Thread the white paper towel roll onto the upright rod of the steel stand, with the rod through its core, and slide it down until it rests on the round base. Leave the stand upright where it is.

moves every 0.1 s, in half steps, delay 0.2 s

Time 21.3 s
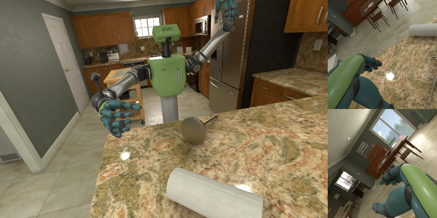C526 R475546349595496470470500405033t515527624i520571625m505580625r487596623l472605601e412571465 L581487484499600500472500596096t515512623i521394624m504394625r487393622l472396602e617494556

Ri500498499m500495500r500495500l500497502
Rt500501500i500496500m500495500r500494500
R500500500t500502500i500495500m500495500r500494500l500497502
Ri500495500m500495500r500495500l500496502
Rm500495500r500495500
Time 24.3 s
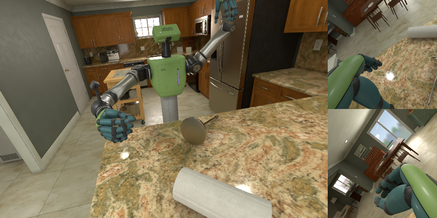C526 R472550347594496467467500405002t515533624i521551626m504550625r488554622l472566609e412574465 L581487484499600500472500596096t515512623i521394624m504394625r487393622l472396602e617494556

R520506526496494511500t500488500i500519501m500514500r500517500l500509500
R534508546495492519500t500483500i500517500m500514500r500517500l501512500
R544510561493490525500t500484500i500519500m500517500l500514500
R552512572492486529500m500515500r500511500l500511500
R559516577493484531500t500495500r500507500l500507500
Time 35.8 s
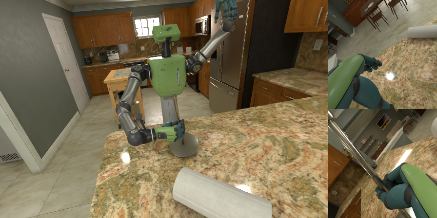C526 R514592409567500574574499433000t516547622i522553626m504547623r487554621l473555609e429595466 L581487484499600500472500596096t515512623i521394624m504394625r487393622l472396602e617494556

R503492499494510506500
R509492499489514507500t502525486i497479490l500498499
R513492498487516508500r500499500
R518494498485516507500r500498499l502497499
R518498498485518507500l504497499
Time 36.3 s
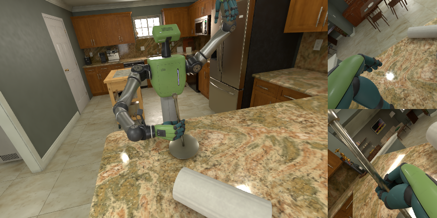C526 R515591408573508568568496427000t515548621i522553626m504547623r488553620l471556609e424595468 L581487484499600500472500596096t515512623i521394624m504394625r487393622l472396602e617494556

R517502500485518507500m501496498
R517508500487518508500t504524487i497480491l501500500
R517508500489514507500
R513504498490510505500t504523486
R509502499492508504500t504524486m500495497
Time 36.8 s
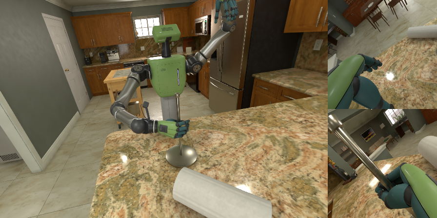C526 R520592408582521553556490418000t515549621i523553626m505548623r488551620l474553608e419596470 L581487484499600500472500596096t515512623i521394624m504394625r487393622l472396602e617494556

R504502499496506501500
hold
Rt503517491i496484493m500497499r500501501
Rt501509495i497489496m500499500r500502501l499501500
Rt500500499i499493498m500501501r499502501
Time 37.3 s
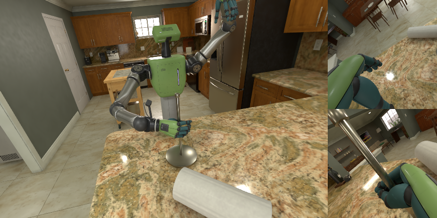C526 R522592407584525547551486415000t516549621i523553626m504547623r488551620l473554608e417596471 L581487484499600500472500596096t515512623i521394624m504394625r487393622l472396602e617494556

Rt500494501i503496499m499503502r499502501l499502501
hold
Rt499493501i500499500m499506502r500503501l500503501
Rt499487501i500510502m499512502r500509501l499508500
Rt499480501i501517501m500519501r500514500l499514500
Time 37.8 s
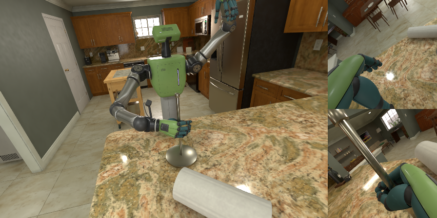C526 R522592407584525547551487415000t515543622i522553626m503549625r487554621l472556609e417596471 L581487484499600500472500596096t515512623i521394624m504394625r487393622l472396602e617494556

Rt500482501i500517499m501515500r500511500l500511500
Ri499508498m501512499r500509500l500509500
Ri499506498r500506500l501506500
Rm500503500
hold
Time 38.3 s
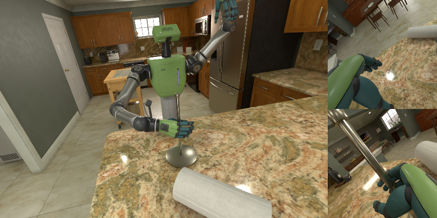C526 R522592407584525547551487415032t514522623i522569626m504570625r487569622l471570610e417596471 L581487484499600500472500596096t515512623i521394624m504394625r487393622l472396602e617494556

R496502499503500499500t500500501
R492504497505502498500t501501501i499500500
R486506493508502495500
R480508491512502491500
R474514489515504488500
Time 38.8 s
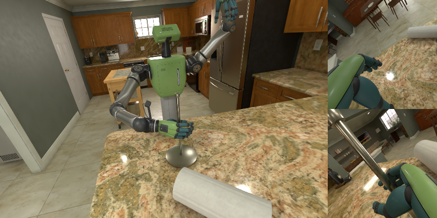C526 R521593407585523547551488415035t515522624i521572626m504571626r487572622l472573610e417597471 L581487484499600500472500596096t515512623i521394624m504394625r487393622l472396602e617494556

R469516487519504488500
R467516486519504488500
R472514488517504489500
R480510491514502490500
R486506493509502493500
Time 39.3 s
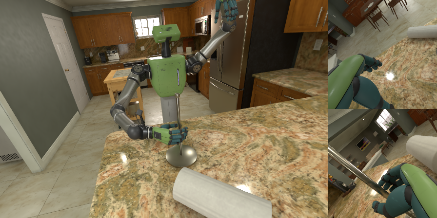C526 R513596403588506546547497412034t515522624i521571626m504571626r487572622l472573610e416601474 L581487484499600500472500596096t515512623i521394624m504394625r487393622l472396602e617494556

R491504497
R496502499503500499500
hold
R502500501500500500500
hold
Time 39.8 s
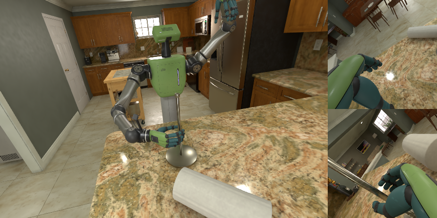C526 R510597402589499546546500411034t515522624i521571626m504571626r487572622l472573610e416603476 L581487484499600500472500596096t515512623i521394624m504394625r487393622l472396602e617494556

Rt500501500i500499500m500499500r500499500
Rr500496500l500496500
R499500502t500511498i500494499m500497499r500494500l500494500
R499500504t500503500i500497500m500497500r500498500l500498500
Rt500504500i500495500m500495500r500495500l501495500
Rt500501501i500496500m500495500r500495500l501494500
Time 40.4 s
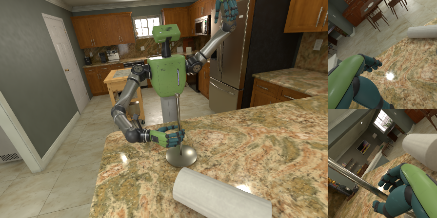C526 R510597402589500546546500411030t515525624i521570625m504570625r487568622l472570610e416603476 L581487484499600500472500596096t515512623i521394624m504394625r487393622l472396602e617494556

Rt500503500i500495500m500495500
Rt500504500i500495500m500495500r500495500l500494500
Rt500504500i500495500m500495500r500495500l500494500
Rt500504500i500495500m500495500r500495500l500494500
Rt500504500i500495500m500495500r500499500l500494500
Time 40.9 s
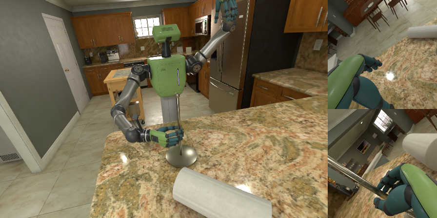C526 R510597402589500546546500411017t515530624i521562625m504563625r487562622l473563610e416603476 L581487484499600500472500596096t515512623i521394624m504394625r487393622l472396602e617494556

Rt500504500i500499500m500495500l500494500
Rt500507498i500496499m500498499r500497499l500498500
Rt502520492i499489495m501495497r501496498
Rt504531485i499482492m501492495r501494498
R500500500t504532484i499482492m501490495
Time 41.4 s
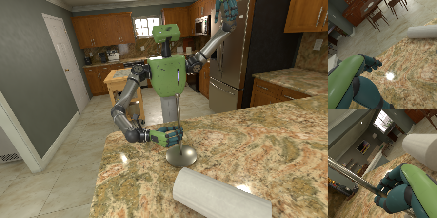C526 R510597402589500546546500411010t515534625i521559626m504559626r487560622l472554610e416603476 L581487484499600500472500596096t515512623i521394624m504394625r487393622l472396602e617494556

Ri499482493
hold
Ri500482492
hold
R498496499
R500490500
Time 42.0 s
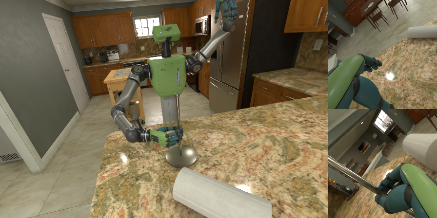C526 R510597402589500545545500411006t515537623i519557625m505558625r488559622l472555610e416604476 L581487484499600500472500596096t515512623i521394624m504394625r487393622l472396602e617494556

R506486502
R513484505
R519488507
R521492508
R521494508
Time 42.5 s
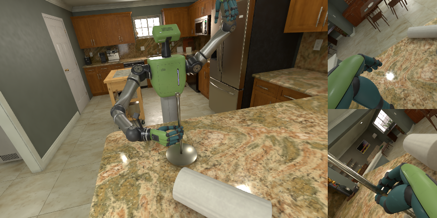C526 R511596403589500545545500411006t516537623i523557625m505558625r488559622l472555610e416603476 L581487484499600500472500596096t515512623i521394624m504394625r487393622l472396602e617494556

R521496506e504496495
R519500505
R513502505
R507506505
R503508503t504530486r501494497
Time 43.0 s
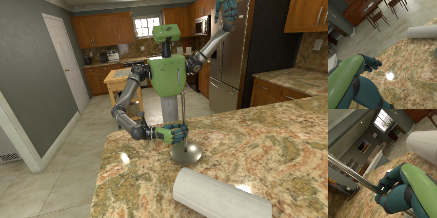C526 R517595404589500546546500411006t516537623i523557625m505558625r488559622l472555610e418603475 L581487484499600500472500596096t515512623i521394624m504394625r487393622l472396602e617494556

R502506501
hold
hold
Rt504530485i497482492r500495498
Rt504529486r500496498
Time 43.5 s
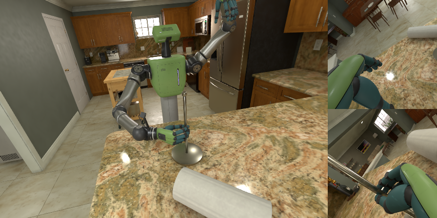C526 R518597405589500546546500411006t516537623i523557625m505558625r488559621l472555610e418604475 L581487484499600500472500596096t515512623i521394624m504394625r487393622l472396602e617494556

R500502500t502515495i499492497m500496498r500498499
Rt501500500i502500500m501500500r501500500
Rt501499500i503501500m500501500r501501500l500501500
Rt500499500i501502500m500502500r500502500l500502500
Rt500499500i501502500m500502500r500502500l500503500
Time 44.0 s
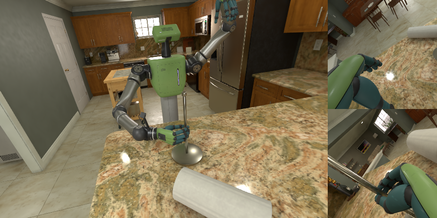C526 R518597405589499546546500411007t516536624i521558625m505558625r488559621l472555610e418604475 L581487484499600500472500596096t515512623i521394624m504394625r487393622l472396602e617494556

Rt500498500i501503500m500503500r500504500l500504500
Rt499491500i500509500m500509500r500509500l500511500
Rt499490500i499509500m499509500
Rt499492500i498507500r499506500
Rt500497500l500507499
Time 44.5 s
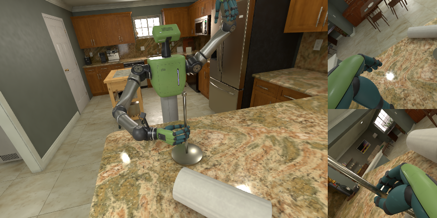C526 R518597405589500546546500411016t516531624i523562625m505563625r488564621l472560610e418604475 L581487484499600500472500596096t515512623i521394624m504394625r487393622l472396602e617494556

hold
hold
Re505508504
Re516522508
Re528532512
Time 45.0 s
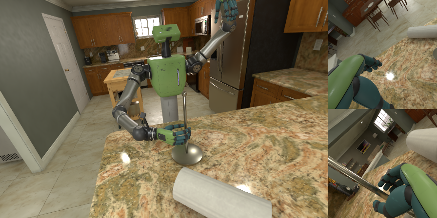C526 R518597405589500546546500411030t515524624i521569625m504569625r487570621l472572609e418604475 L581487484499600500472500596096t515512623i521394624m504394625r487393622l472396602e617494556

R500498500e533536514
Re535534515
Re539532514
Rt500498500i500502500m500502500r500502500l500502500e542530513
R497500497499504502500t500492500i500508500m500508500r500508500l500507500e528522512
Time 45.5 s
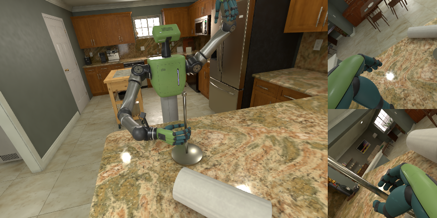C526 R518597405589500545545500411030t515524624i521569625m504569625r487570621l472572609e425612479 L581487484499600500472500596096t515512623i521394624m504394625r487393622l472396602e617494556

R488500491501508504500t500487500i500513500m500513500r500513500l500513500e505510508
R475498482502514507500t500483500i500517500m500517500r500516500l501514501
R465498474503522510500t500482500i500518500m500518500r500517500l501513499
R458500468502528511500t500482500i500518500m500518500r500518500l501512497
R455502465503530514500t500484500i500517499m500518500r500517500l500513494
